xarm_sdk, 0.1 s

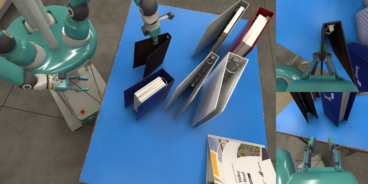R 423 32 1034, 30 82 -49, 89 -43 -17, 40. L 424 431 1085, 5 26 -97, 98 -19 0, 2. Camera 854 -3 1794, -31 26 -91, 56 83 5
right.set_servo_cartesian([423.0, 32.0, 1033.8, -161.1, -59.0, 48.0])
right.set_gripper_position(353)
left.set_servo_cartesian([424.0, 430.5, 1084.7, -179.8, -15.0, 78.7])
left.set_gripper_position(20)

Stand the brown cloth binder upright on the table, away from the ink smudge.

right.set_servo_cartesian([417.9, 66.0, 1056.1, -164.3, -64.5, 56.0])
left.set_servo_cartesian([421.9, 401.2, 1105.3, -180.2, -15.2, 79.3])
left.set_gripper_position(0)
